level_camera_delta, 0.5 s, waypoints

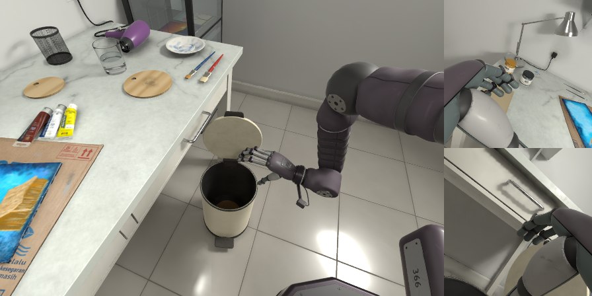R 115 646 441, -70 64 32, -58 -77 26, 114, tips 15 -25 137, 21 110 141, 4 110 140, -13 110 136, -28 107 120. L -252 121 -340, -24 53 81, 96 2 27, 114, tips 15 24 137, 21 -109 141, 4 -109 141, -13 -110 136, -28 -111 118. Camera 1148, 1 76 65, 100 -2 0

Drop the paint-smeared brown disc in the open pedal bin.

R529442477504500507500t500499500i500500500m500499500r500500500l499504497 L500500500
